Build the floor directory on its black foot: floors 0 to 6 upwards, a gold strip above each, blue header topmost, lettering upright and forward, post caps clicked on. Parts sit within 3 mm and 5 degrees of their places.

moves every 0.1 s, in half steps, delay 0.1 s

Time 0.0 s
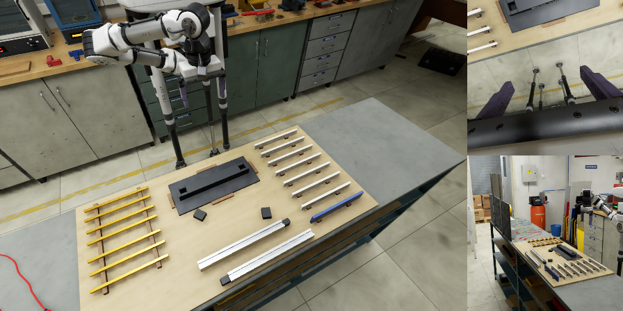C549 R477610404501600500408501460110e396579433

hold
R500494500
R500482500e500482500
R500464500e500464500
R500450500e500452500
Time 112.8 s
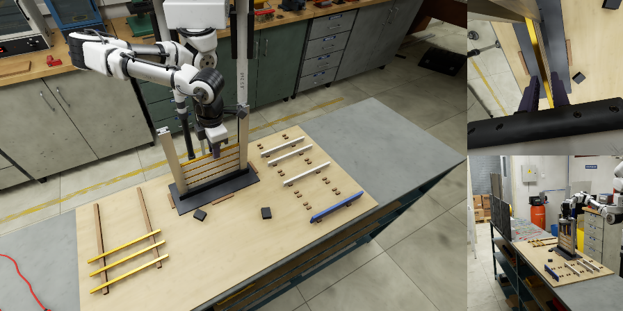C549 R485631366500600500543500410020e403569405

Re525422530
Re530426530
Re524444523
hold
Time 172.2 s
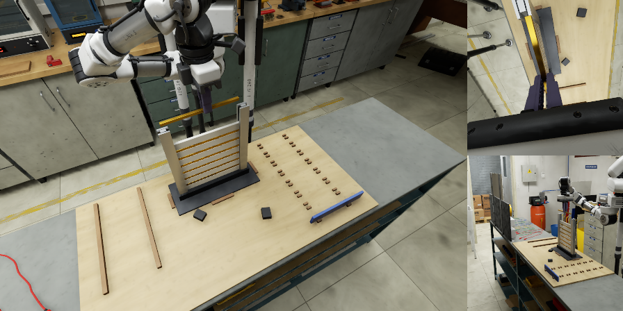C549 R484588364503600501544499410007e409573391

R502506504502500499500
R500500500
hold
R500504500
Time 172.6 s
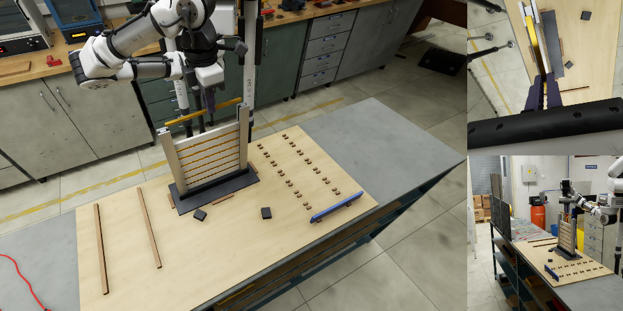C549 R485590366504600502544500410007e408575391

R500516500
R500524500
R496518497
R495510498
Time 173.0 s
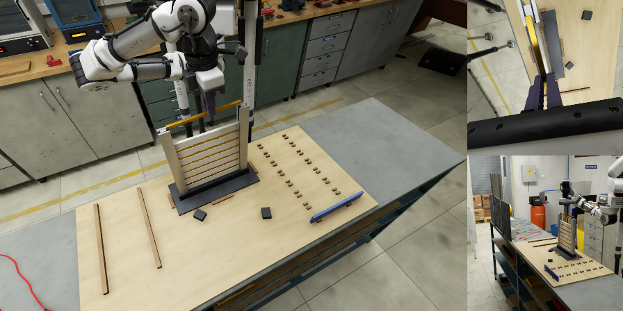C549 R485592366504600502544500410007e407577391

R496510500498500501500
R500524500497500504500
R502544499498500505500
R503556501
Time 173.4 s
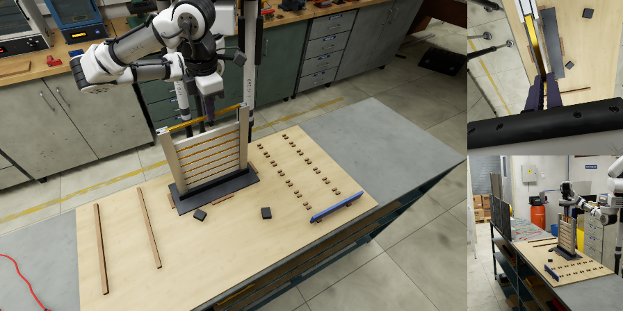C549 R485596366503600501544500410007e407579391

R500552500498500501500
R500540500498500501513
R500522500
hold
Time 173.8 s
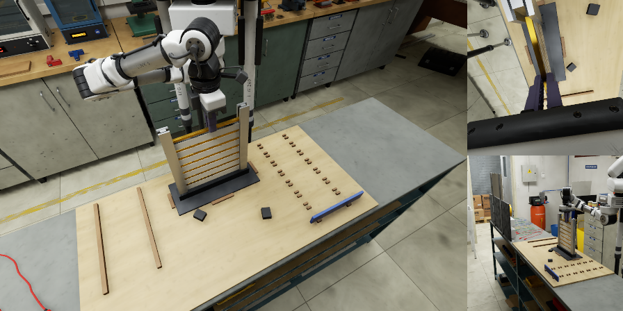C549 R485607366501600500544500410007e405584391

hold
hold
hold
hold
R503488501
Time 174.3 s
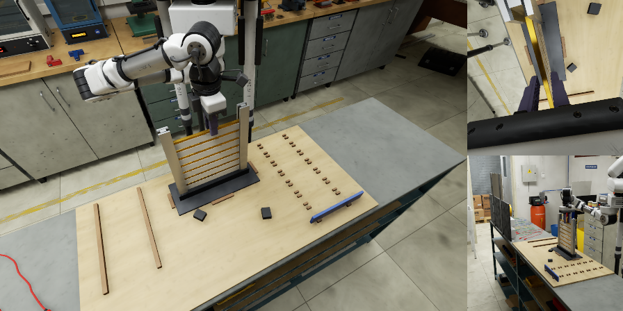C549 R485608366501600500544500410020e405585391

R512460501
R529438498
R558430489
R581436481
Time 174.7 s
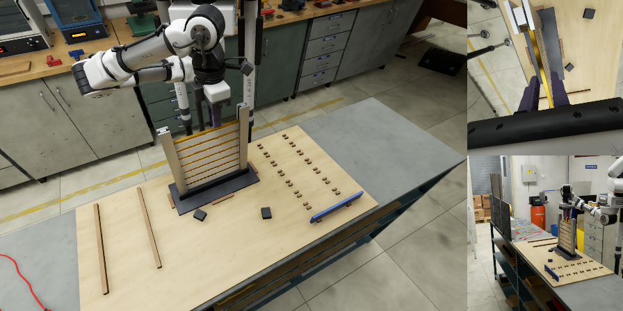C549 R489599366501600500544500410020e408580389

R598450479
R606470482500500500506
R610492484
R611512486
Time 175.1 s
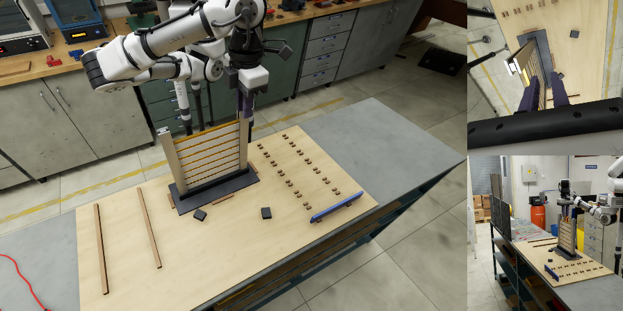C549 R509590362500600501544501410020e425568377

R608530490
R604544492
R600554492
R598558488
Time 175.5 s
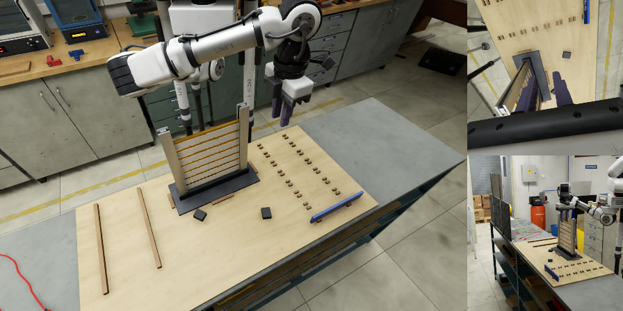C549 R532596360500600501544501410026e444566368

R595560483
R594560477
R593560470
R593558466
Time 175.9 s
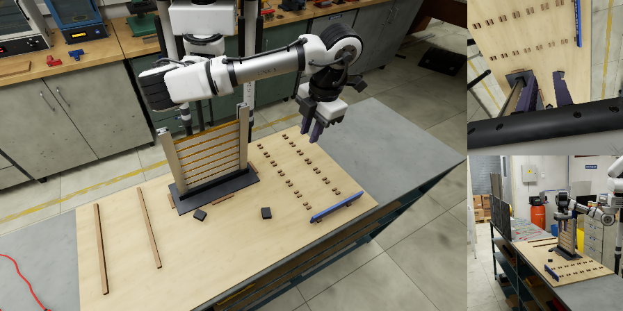C549 R551608356500600501544501410026e461571361

R592556460
R591556453
R588554448
R583552447
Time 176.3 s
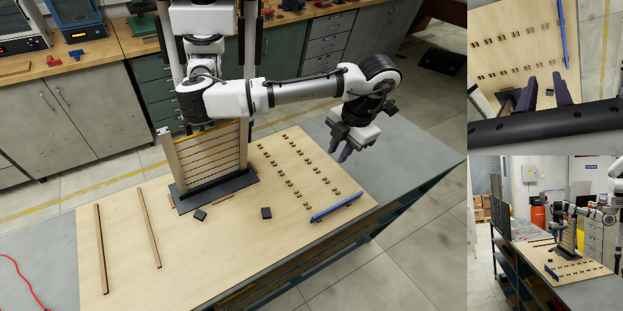C549 R571619348500600501544501410026e480577358

R571546450499502498500
R552536461
R527520479
hold
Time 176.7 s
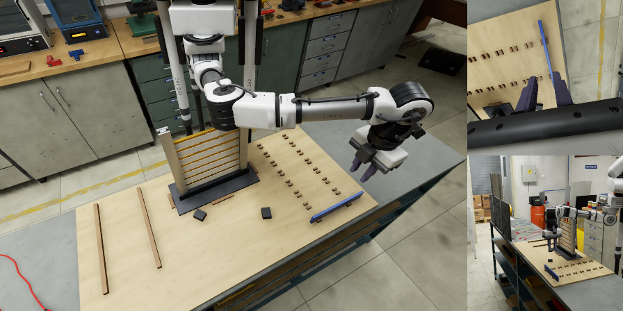C549 R584627340500600501543501410026e496583359

hold
hold
R499500498e495484503
Re496456509
